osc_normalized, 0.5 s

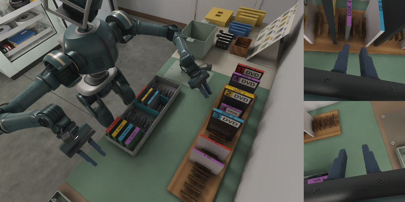R 482 -418 294, 71 0 -71, 0 -100 0, 31. L 654 159 153, 70 -10 -71, -14 -99 1, 22. Base. Camera 795 -466 892, -39 47 -79, 82 57 -7

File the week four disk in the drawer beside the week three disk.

[0.000, 0.000, 0.000, 0.000, 0.000, 0.000, 0.43, 0.202, 0.046, -0.046, 0.002, 0.000, 0.228, 0.61, 0.000, 0.000, 0.000]
